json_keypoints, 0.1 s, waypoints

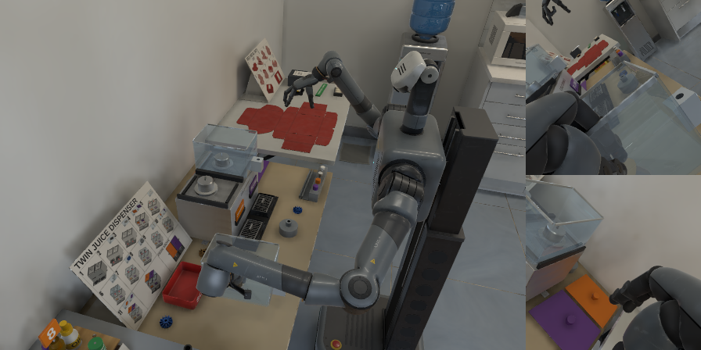R 451 -429 377, 9 1 -100, 98 17 9, 94, tips 17 -9 123, 28 100 125, 6 103 125, -13 40 66. L 486 367 156, -2 -20 -98, 5 98 -20, 0, tips 16 -40 123, 24 -53 124, 6 -52 125, -13 -53 120. Base. Camera 247 1094 1115, 19 -79 -59, -97 -24 1
{"right": {"points": [440.1, -430.3, 496.8, 394.7, -438.8, 372.2, 506.5, -418.9, 382.3], "thumb": [16.5, -8.9, 123.1], "index": [28.5, 100.2, 125.4], "middle": [5.6, 103.0, 124.7], "ring": [-13.1, 40.3, 66.2]}, "left": {"points": [488.3, 391.4, 273.0, 486.9, 376.6, 153.5, 485.8, 357.1, 157.6], "thumb": [16.4, -39.7, 122.7], "index": [24.1, -53.4, 123.9], "middle": [5.6, -52.0, 124.8], "ring": [-13.1, -52.8, 120.2]}, "base": [0.0, 0.0, 0.000]}

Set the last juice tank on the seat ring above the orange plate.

{"right": {"points": [439.3, -431.2, 497.0, 394.0, -439.6, 372.4, 505.8, -419.7, 382.5], "thumb": [16.7, -8.2, 123.0], "index": [28.4, 102.6, 124.5], "middle": [5.6, 102.6, 124.6], "ring": [-13.3, 40.4, 66.1]}, "left": {"points": [493.2, 380.1, 308.6, 493.0, 363.8, 189.3, 492.0, 344.3, 193.6], "thumb": [23.4, -77.9, 100.6], "index": [22.1, -32.2, 112.0], "middle": [5.6, -36.1, 114.9], "ring": [-13.2, -47.7, 117.8]}}
